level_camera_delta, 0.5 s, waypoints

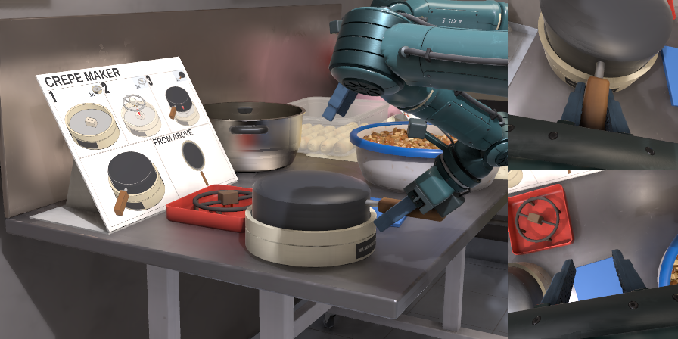R 154 226 1412, -42 88 23, 47 0 88, 51. L 202 345 1108, -66 67 35, 47 0 88, 24. Base. Camera 1171, 0 23 97, 100 0 0

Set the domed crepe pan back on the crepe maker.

R500500500 L500510500501500502476 B500500500
